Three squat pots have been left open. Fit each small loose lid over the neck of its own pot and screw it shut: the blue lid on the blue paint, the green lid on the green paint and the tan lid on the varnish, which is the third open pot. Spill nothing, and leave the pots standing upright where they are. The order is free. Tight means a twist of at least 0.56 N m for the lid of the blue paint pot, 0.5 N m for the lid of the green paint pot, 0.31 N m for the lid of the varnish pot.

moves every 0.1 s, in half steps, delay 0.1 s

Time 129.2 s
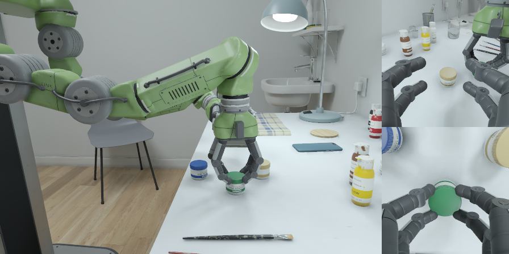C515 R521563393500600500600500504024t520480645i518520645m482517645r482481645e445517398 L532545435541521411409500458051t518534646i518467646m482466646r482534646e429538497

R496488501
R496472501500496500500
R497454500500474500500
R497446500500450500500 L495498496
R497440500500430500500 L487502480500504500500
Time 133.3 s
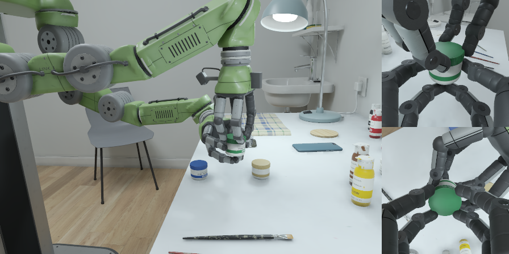C515 R522540393500600501550500586024t520480645i518520645m482517645r482481645e448500398 L520550395524521405403500476033t518523645i518474646m482496645r482504646e433536483

hold
R496498501i501464481m501466482r501535482
Ri501464481m501466481r501535481
Ri501464481m501466481r501535481
R494498502i501464481m501466481r501535481
Ri501464481m501466481r501535481 L500498503
Ri501464481m501466481r501535481
Ri501464481m501466481r501535482
Ri501464481m501466481r501535482
R494498499500508500500t498526487i501462479m501464479r501537480
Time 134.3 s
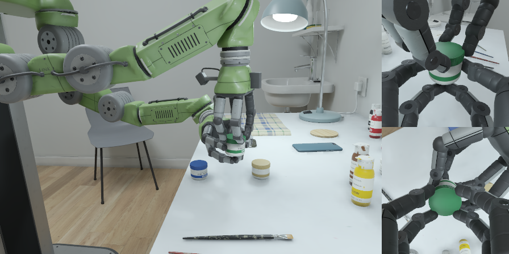C515 R521540394500600500550500586024t520480645i518520645m482518645r482481645e448501398 L520550396524521405403500476033t518524645i518474646m482496645r482504646e433536483

R494498499500520500500i501462479m501464479r501537479
R494498499498534501500i501462478m501463478r501537479e502494499 Le504500499
R496498501498546501500i501462478m501463478r501537479
R496498501500554500500t498526486i501462478m501463478r501537479e502492499 Le504502499
R494498499500558500500i501462479m501463479r501537479
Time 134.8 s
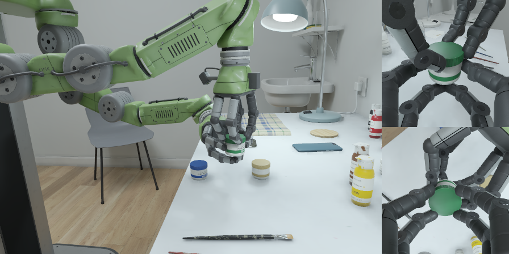C515 R521540393500600500567500574024t520480645i518520645m482518645r482482645e447500399 L520550395523521405403500476033t518523645i518474646m482496645r482504646e433536483

R494498499500552500500i501462479m501463479r501537479 Lt501465482i500552467
R494498499500540500500i501462479m501463478r501537479e502496499 Le502502499
R494496499501528502500 Lt501467484i500553466
R494498499
hold
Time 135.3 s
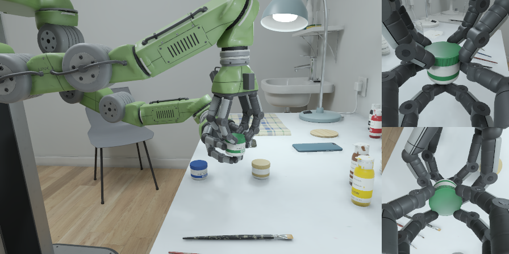C515 R521540393500600500589500545024t519480645i518520645m482518645r482482645e447500398 L520550395522521405402500478034t519522644i518472647m482496645r482504646e434536483

R496498501500506500500
hold
hold
L501498502t500483494i500532487m500527483r500472483
Lt500499500i500501500m500501500r500499500
Lt500501500i500499500m500499500r500501500
